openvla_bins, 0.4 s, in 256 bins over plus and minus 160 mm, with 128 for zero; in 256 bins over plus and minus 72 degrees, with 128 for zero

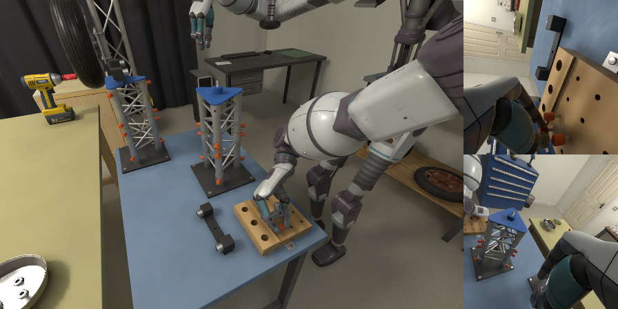R -107 -435 838, 1 80 59, -40 55 -74, 11, tips 22 36 153, 23 81 155, 8 54 92. L 139 199 605, 32 94 -9, 89 -27 36, 0, tips 22 -43 153, 24 -72 155, 9 -54 89. Base. Camera 1283, -1 -80 -60

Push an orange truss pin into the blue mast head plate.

128 128 128 128 128 128 25 128 128 128 128 128 128 128 128 128 127 101 108 131 128 126 0 128 128 128 128 128 128 128 128 124 128 128 128
